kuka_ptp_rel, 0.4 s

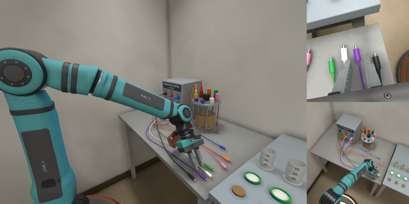R joints -7 -3 123 -35 58 -82, 608 -38 800, 16 -47 -87, -95 -32 0, 22. Base. Camera 345 -469 1251, 19 93 -31, 97 -22 -7

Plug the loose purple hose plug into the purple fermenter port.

PTP_REL {A1 1.28, A2 1.22, A3 1.08, A4 -0.96, A5 -2.61, A6 0.06}
